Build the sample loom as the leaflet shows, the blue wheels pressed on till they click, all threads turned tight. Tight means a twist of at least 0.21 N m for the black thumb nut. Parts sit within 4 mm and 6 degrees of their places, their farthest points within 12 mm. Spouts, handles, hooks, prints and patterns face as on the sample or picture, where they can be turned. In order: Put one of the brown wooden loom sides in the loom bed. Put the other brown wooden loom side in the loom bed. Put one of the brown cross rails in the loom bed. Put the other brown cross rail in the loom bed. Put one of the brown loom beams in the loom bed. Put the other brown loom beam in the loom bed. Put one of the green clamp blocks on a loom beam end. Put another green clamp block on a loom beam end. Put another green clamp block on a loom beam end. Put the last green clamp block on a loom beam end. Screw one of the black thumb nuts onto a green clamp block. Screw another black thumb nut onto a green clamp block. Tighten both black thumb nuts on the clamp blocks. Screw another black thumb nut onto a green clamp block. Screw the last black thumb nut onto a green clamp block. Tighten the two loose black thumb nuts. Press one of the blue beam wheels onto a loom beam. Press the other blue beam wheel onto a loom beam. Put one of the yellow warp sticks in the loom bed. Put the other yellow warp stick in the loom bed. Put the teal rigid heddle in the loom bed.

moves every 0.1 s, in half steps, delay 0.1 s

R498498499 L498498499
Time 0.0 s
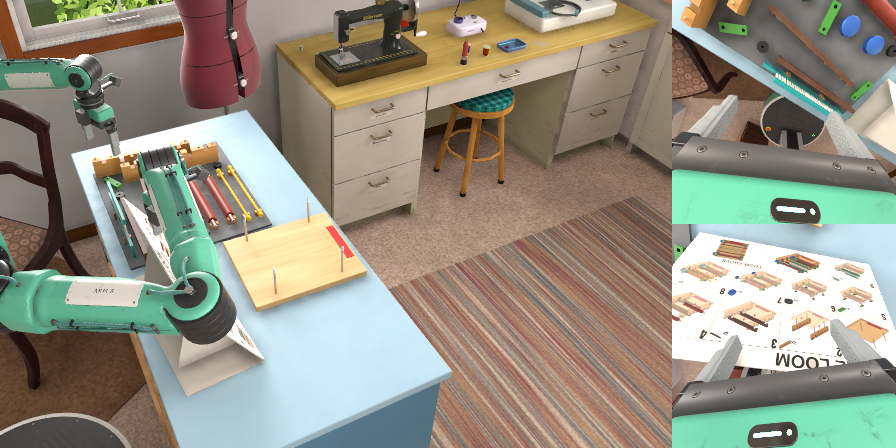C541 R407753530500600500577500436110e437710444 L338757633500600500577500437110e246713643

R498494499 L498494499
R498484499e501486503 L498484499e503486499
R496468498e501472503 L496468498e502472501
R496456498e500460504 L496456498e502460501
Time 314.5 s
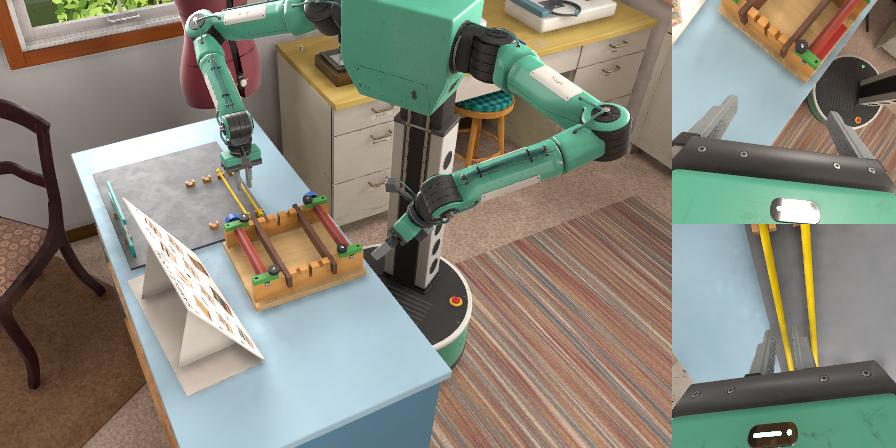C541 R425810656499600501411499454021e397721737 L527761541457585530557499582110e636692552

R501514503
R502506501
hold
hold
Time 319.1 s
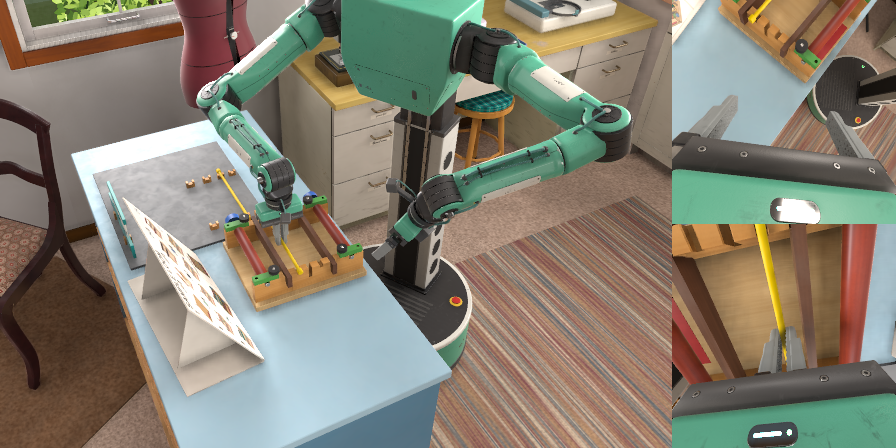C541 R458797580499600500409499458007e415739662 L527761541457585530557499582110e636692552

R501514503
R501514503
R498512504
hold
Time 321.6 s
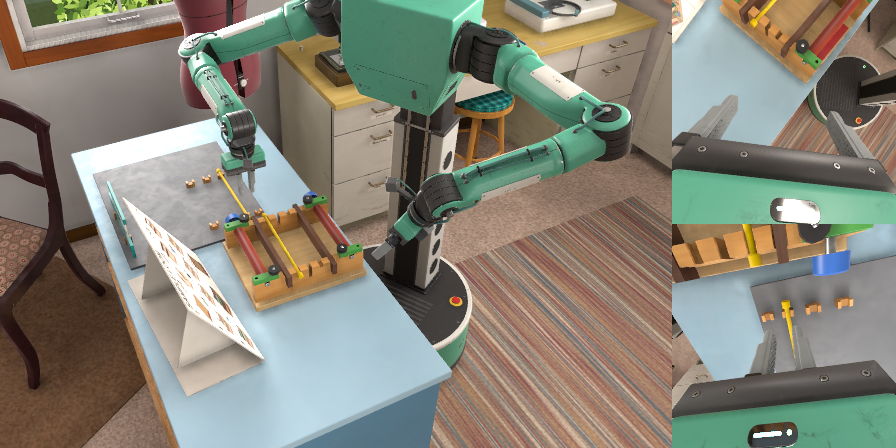C541 R430791629499600500410499457021e396728712 L527761541457585530556500583110e637692552

R448508591e498452595
R454506582
R465506566
R477504543
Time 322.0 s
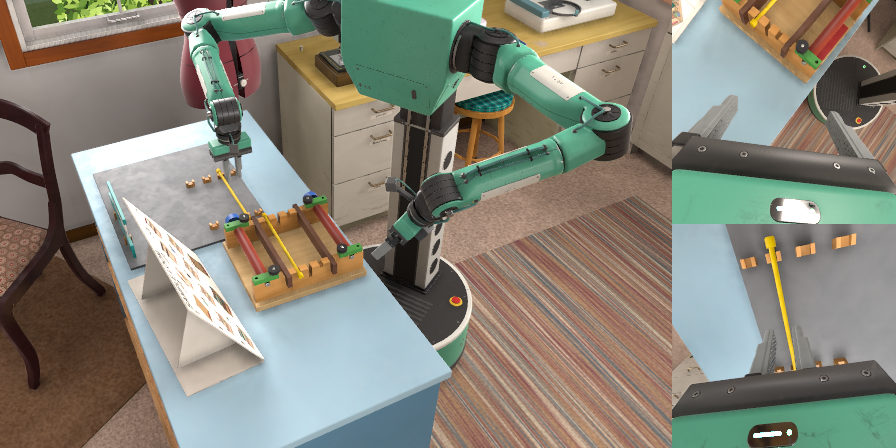C541 R419793648499600500410499456021e395718733 L527761541457585529556500583110e636692552

R487500520502498501500
R496500509
hold
hold
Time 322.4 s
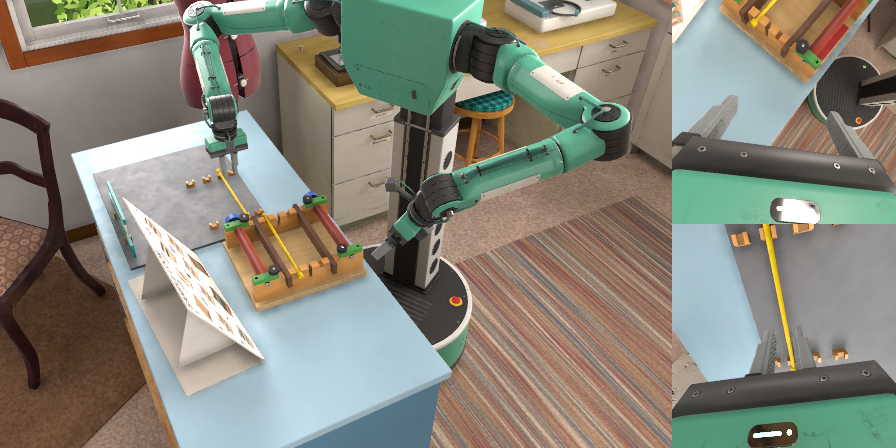C541 R417793652499600500411499455021e396715739 L527761541457585530556500583110e636692552

hold
hold
R502498501
R503498499
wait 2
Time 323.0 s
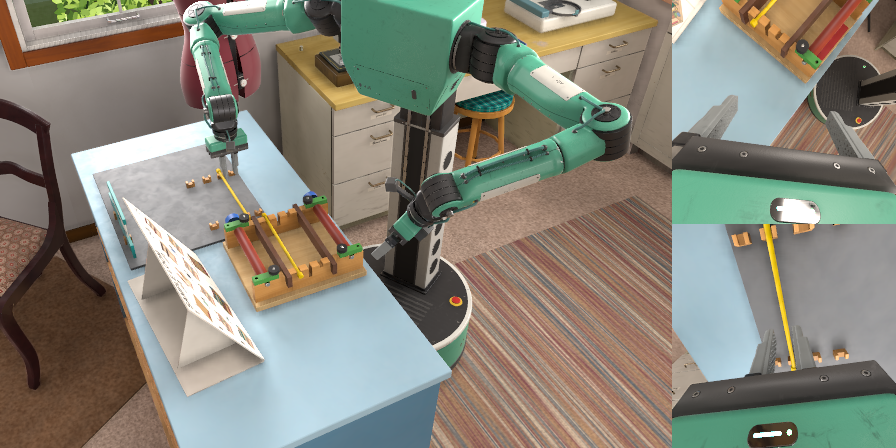C541 R417793652499600501411499455021e396715739 L527761541457585530556500583110e636692552

hold
R502514501
R502530501
R501548503
R504558502498500499500
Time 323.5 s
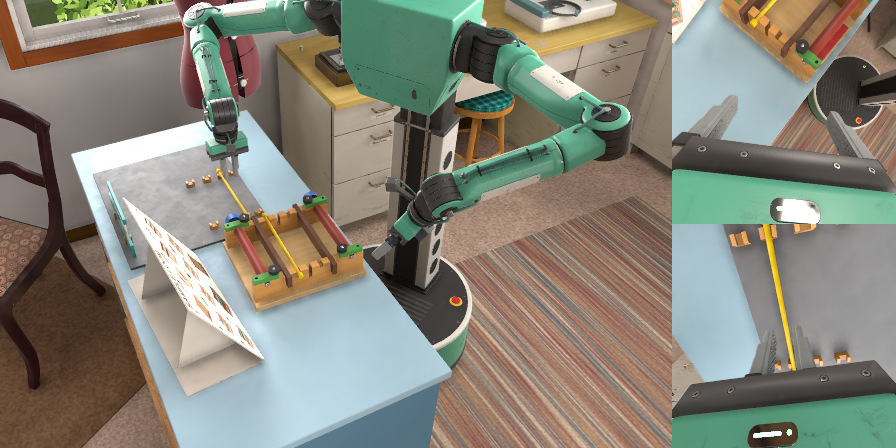C541 R417796652499600501411499455021e396716738 L527761541457585529556500583110e636692552

R503562503
R501554503
R502540501
R502526501
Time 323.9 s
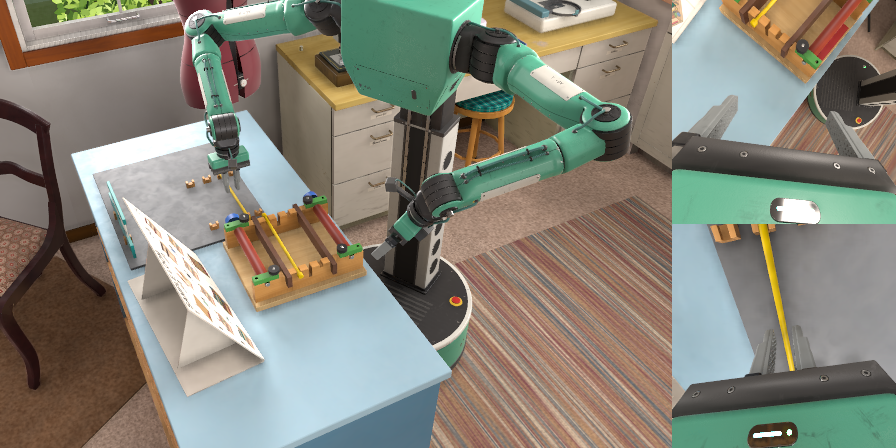C541 R417809652499600500411500455021e397721736 L527761541457585529556500583110e636692552

R501514503
R502504501
R502500501
hold
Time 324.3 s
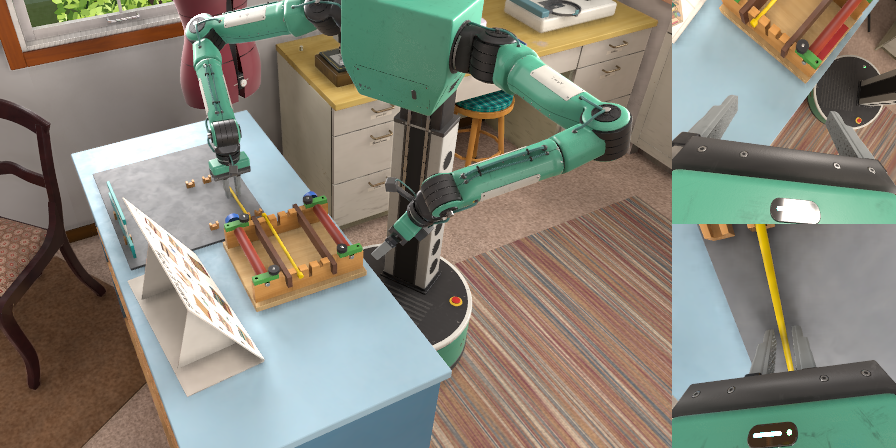C541 R417813652499600500411499455021e397723735 L527761541457585530556500583110e636692552

R501498503500500500479
hold
hold
R502498501
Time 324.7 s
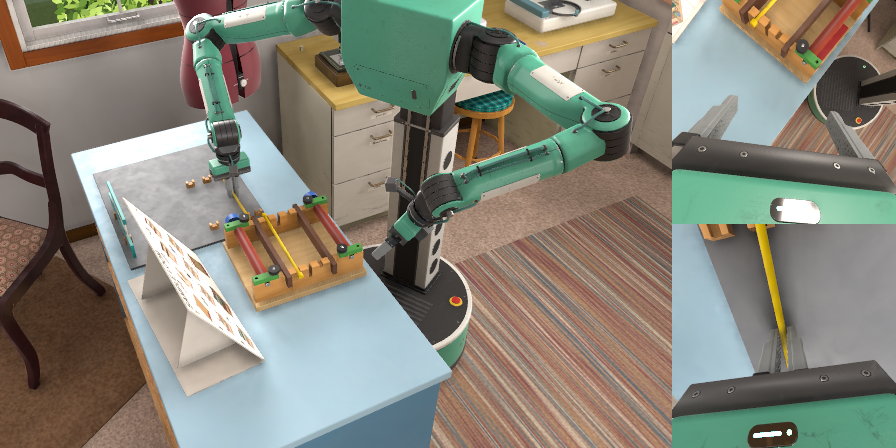C541 R417813652499600500411499455007e397723735 L527761541457585530556500583110e636692552

R502496501
R502482501
R503464499
R507436494
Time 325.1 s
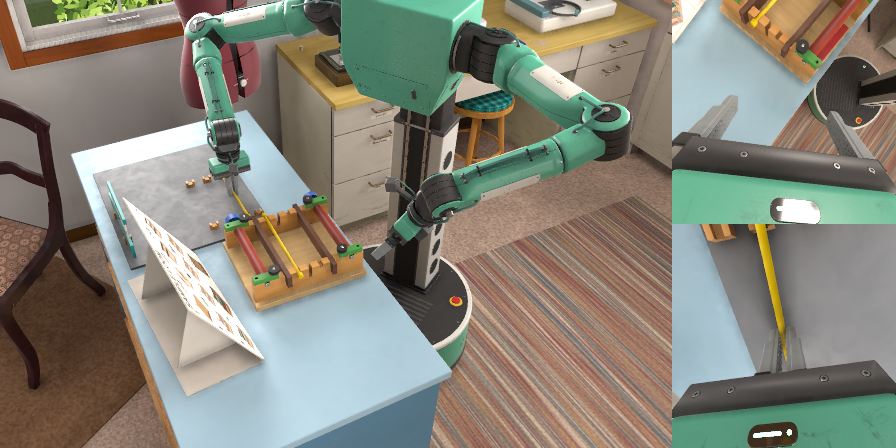C541 R417811652499600500411499455007e397723736 L527761541457585530556500583110e636692552

R513414486
R527408472500502500500e491484476
R540416456e488498456
R551432441e490516433
